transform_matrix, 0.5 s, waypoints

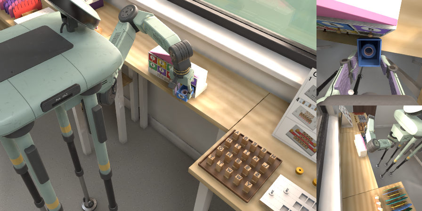R 504 -199 966, 20 4 -98, 18 -98 0, 49. Base. Camera -265 -789 1862, 51 48 -71, 70 -71 2
matrix: 0.963 0.177 0.204 0.504 0.172 -0.984 0.039 -0.199 0.208 -0.002 -0.978 0.966; gripper: 0.049
base: 0.000 0.000 0.000

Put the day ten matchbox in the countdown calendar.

matrix: 0.976 0.135 0.169 0.521 0.133 -0.991 0.025 -0.199 0.170 -0.002 -0.985 0.964; gripper: 0.045
